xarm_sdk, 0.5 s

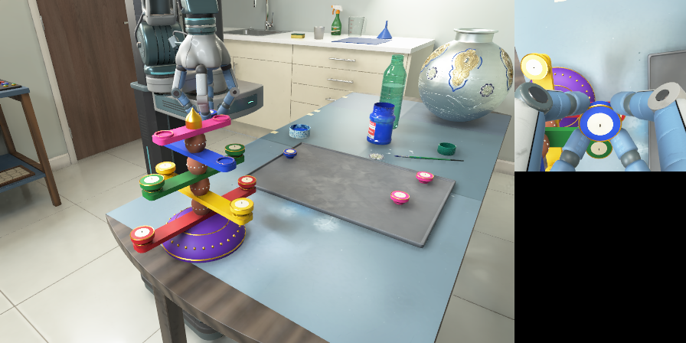R 399 -274 234, 0 1 -100, 72 70 1, 36, tips 0 -27 157, 27 0 157, 0 28 157, -28 0 157. Base. Camera 986 -748 458, -61 66 -45, 73 68 -1
arm.set_servo_cartesian([399.0, -274.2, 233.5, 179.6, -0.1, 134.1])
arm.set_gripper_position(193)
arm.move_thumb(0.0, -27.5, 157.1)
arm.move_index(27.4, 0.0, 157.1)
arm.move_middle(0.0, 28.0, 157.3)
arm.move_ring(-28.0, 0.0, 157.1)
base.move(0.0, 0.0, 0.0)

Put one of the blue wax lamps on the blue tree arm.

arm.set_servo_cartesian([402.4, -374.0, 262.8, 180.0, 0.1, 134.5])
arm.set_gripper_position(114)
arm.move_thumb(0.0, -21.1, 154.8)
arm.move_index(16.0, 0.0, 152.5)
arm.move_middle(0.0, 14.9, 152.4)
arm.move_ring(-15.1, 0.0, 152.3)
base.move(-0.2, 0.0, 0.0)
